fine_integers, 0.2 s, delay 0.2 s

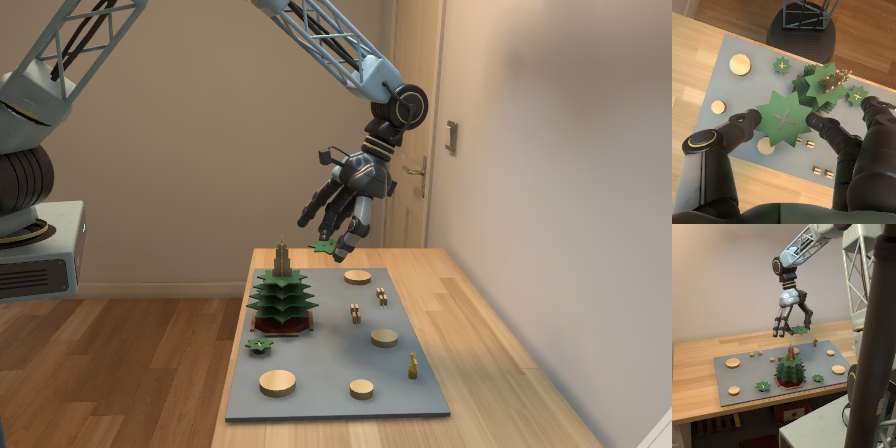R 616 -160 211, -43 1 -90, 3 100 0, 59, tips 0 -43 176, 30 105 170, 0 40 178, -30 105 171. Camera 265 -1040 529, 36 89 -29, 93 -37 3
61599,-15972,21068,-358,-26925,-76,5925,0,-4290,17591,3034,10543,17048,0,3965,17796,-3034,10538,17090

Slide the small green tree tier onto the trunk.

56864,-8508,23048,916,-26835,162,4477,0,-3972,17524,3034,10602,17031,0,3305,17696,-3034,10573,17066
